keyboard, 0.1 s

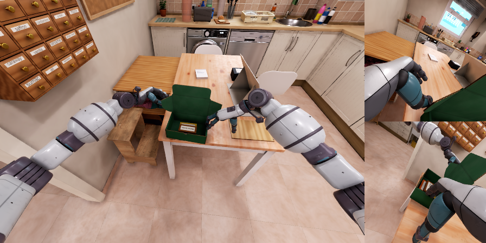R 217 589 480, -4 100 2, -98 -4 20, 119, tips 21 -14 152, 30 130 153, 6 130 154. L -110 535 668, 83 55 8, 9 0 -100, 50, tips 21 -23 153, 30 -93 155, 6 -93 154. Base. Head 4 48. Camera 1424, 0 74 67, 100 0 0

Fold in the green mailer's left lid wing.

L> a1 r1 s7 q4
